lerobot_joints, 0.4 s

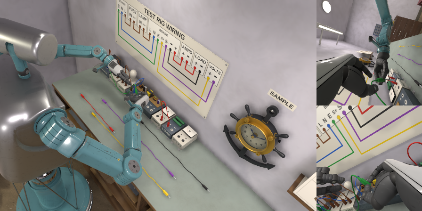R joints 48 45 -61 107 8 -22 129, 563 -69 167, 24 92 -31, 97 -26 0, 1, tips 18 35 106, 19 57 108, 7 45 64. L joints 66 33 -62 93 114 -35 -78, 543 -15 216, 42 -58 -70, 20 81 -55, 13, tips 15 -27 124, 15 -67 126, 6 -43 73. Torso joints 297. Base. Camera -82 -793 1136, 52 44 -73, 74 -65 13
{"right_j1.pos": 47.7, "right_j2.pos": 44.7, "right_j3.pos": -61.1, "right_j4.pos": 107.3, "right_j5.pos": 7.8, "right_j6.pos": -22.2, "right_j7.pos": 128.5, "right_grip.pos": 1, "right_thumb_x.pos": 18.2, "right_thumb_y.pos": 34.9, "right_thumb_z.pos": 106.0, "right_index_x.pos": 18.8, "right_index_y.pos": 56.6, "right_index_z.pos": 108.0, "right_middle_x.pos": 6.6, "right_middle_y.pos": 44.9, "right_middle_z.pos": 64.3, "left_j1.pos": 66.3, "left_j2.pos": 33.0, "left_j3.pos": -62.2, "left_j4.pos": 92.7, "left_j5.pos": 113.6, "left_j6.pos": -34.9, "left_j7.pos": -78.2, "left_grip.pos": 13, "left_thumb_x.pos": 14.8, "left_thumb_y.pos": -27.3, "left_thumb_z.pos": 124.2, "left_index_x.pos": 15.1, "left_index_y.pos": -66.7, "left_index_z.pos": 125.7, "left_middle_x.pos": 5.9, "left_middle_y.pos": -43.0, "left_middle_z.pos": 73.4, "t1.pos": 296.6, "forward.pos": 0.0, "left.pos": 0.0, "turn_left.pos": 0.0}

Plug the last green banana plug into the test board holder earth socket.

{"right_j1.pos": 47.7, "right_j2.pos": 44.7, "right_j3.pos": -61.1, "right_j4.pos": 107.3, "right_j5.pos": 7.8, "right_j6.pos": -22.2, "right_j7.pos": 128.5, "right_grip.pos": 0, "right_thumb_x.pos": 17.7, "right_thumb_y.pos": 38.6, "right_thumb_z.pos": 104.0, "right_index_x.pos": 18.9, "right_index_y.pos": 53.6, "right_index_z.pos": 105.8, "right_middle_x.pos": 6.6, "right_middle_y.pos": 44.9, "right_middle_z.pos": 64.9, "left_j1.pos": 65.6, "left_j2.pos": 25.1, "left_j3.pos": -63.5, "left_j4.pos": 85.2, "left_j5.pos": 114.3, "left_j6.pos": -33.0, "left_j7.pos": -82.9, "left_grip.pos": 13, "left_thumb_x.pos": 15.0, "left_thumb_y.pos": -27.2, "left_thumb_z.pos": 124.2, "left_index_x.pos": 14.9, "left_index_y.pos": -66.2, "left_index_z.pos": 125.7, "left_middle_x.pos": 5.8, "left_middle_y.pos": -43.2, "left_middle_z.pos": 73.7, "t1.pos": 296.5, "forward.pos": -0.1, "left.pos": 0.0, "turn_left.pos": 0.0}
